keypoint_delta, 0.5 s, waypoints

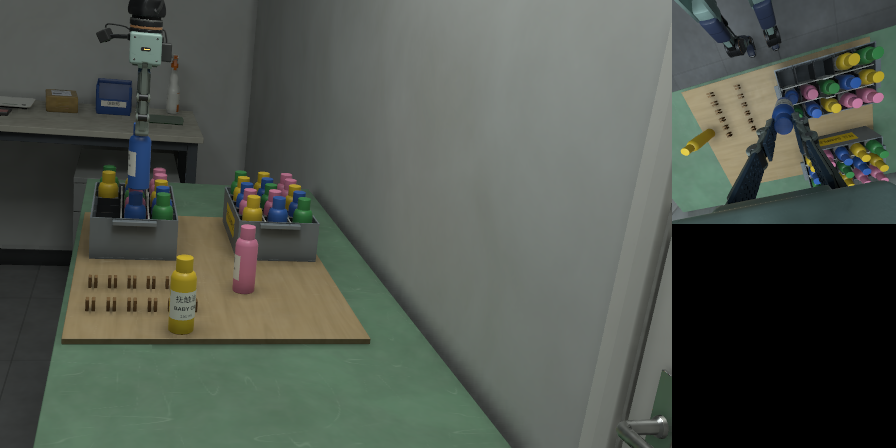R -361 307 1638, 0 100 -1, -23 1 97, 28. Base. Camera 609, 3 28 96, 99 -11 0

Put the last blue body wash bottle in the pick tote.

R417512610493501528506500474 B500500500
